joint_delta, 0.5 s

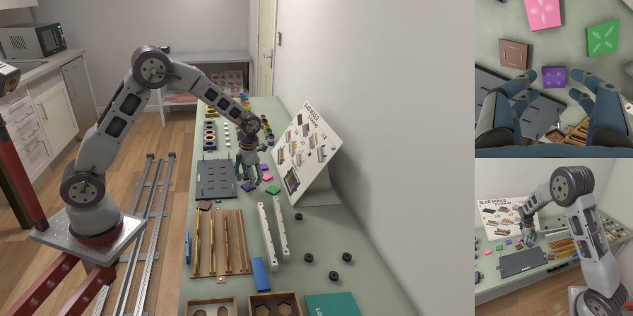R joints 48 32 100 0 48 76, 692 -422 38, 0 0 -100, -55 -84 1, 51, tips 18 -34 147, 18 34 147, -18 34 147, -18 -34 147. Torso joints 296. Base. Camera -228 -739 708, 80 32 -50, 36 -93 -1

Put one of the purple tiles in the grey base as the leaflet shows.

R500515509500476500501t500499500i500500500m500500500r500500500 B500500500
